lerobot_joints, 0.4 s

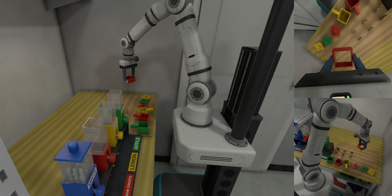R joints 34 18 108 -2 52 9, 461 -275 227, 0 -4 -100, 66 75 -3, 58. Torso joints 504. Base. Camera 275 688 549, 6 -90 -43, -100 -8 2
{"j1.pos": 33.5, "j2.pos": 18.5, "j3.pos": 108.4, "j4.pos": -2.4, "j5.pos": 51.9, "j6.pos": 9.0, "grip.pos": 53, "t1.pos": 503.9, "forward.pos": 0.0, "left.pos": 0.0, "turn_left.pos": 0.0}

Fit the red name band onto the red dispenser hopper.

{"j1.pos": 24.4, "j2.pos": 10.7, "j3.pos": 114.5, "j4.pos": -3.5, "j5.pos": 52.7, "j6.pos": 0.5, "grip.pos": 47, "t1.pos": 504.0, "forward.pos": 0.0, "left.pos": 0.0, "turn_left.pos": 0.0}
